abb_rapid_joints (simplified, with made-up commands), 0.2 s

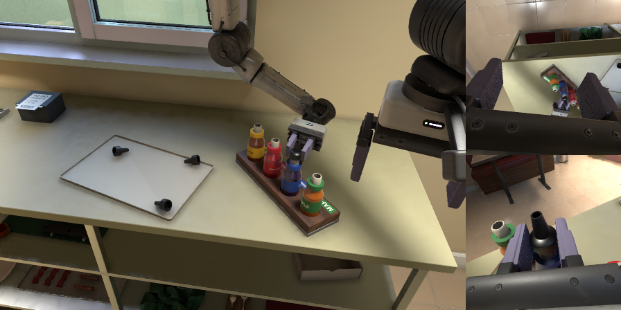R joints -10 1 -94 61 -87 -99 -59, 92 37 171, 99 -10 -14, -10 -100 0, 31. L joints 54 46 -62 109 67 -98 55, 483 234 457, 0 0 -100, 0 -100 0, 94. Torso joints 691. Base. Camera 849 169 718, -74 -31 -60, -40 92 2
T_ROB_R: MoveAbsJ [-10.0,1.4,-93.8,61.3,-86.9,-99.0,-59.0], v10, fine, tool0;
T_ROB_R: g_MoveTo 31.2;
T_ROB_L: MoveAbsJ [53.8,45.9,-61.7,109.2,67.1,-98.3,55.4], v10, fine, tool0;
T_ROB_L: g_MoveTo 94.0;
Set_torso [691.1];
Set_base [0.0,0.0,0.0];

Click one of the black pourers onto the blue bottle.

T_ROB_R: MoveAbsJ [-10.0,0.8,-93.7,59.8,-86.7,-98.8,-58.1], v30, fine, tool0;
T_ROB_R: g_MoveTo 19.7;
Set_base [0.0,0.1,0.0];
